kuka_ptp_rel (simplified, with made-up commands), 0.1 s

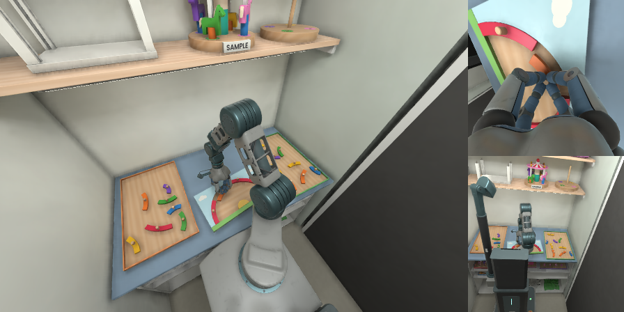R joints 38 -50 32 119 -7 45 63, 440 -16 40, -30 2 -95, 66 -72 -22, 7, tips 0 -13 158, 14 0 157, 0 13 156, -12 0 157. Torso joints 571. Base. Camera 11 128 783, 62 -30 -73, -44 -90 0

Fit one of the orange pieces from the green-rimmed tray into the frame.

GRIP(0.0)
SET_thumb({thumb_x 0.0, thumb_y -3.8, thumb_z 1.7})
SET_index({index_x 4.3, index_y -0.5, index_z 2.4})
SET_middle({middle_x -0.5, middle_y 3.5, middle_z 2.6})
SET_ring({ring_x -4.1, ring_y -0.5, ring_z 2.5})
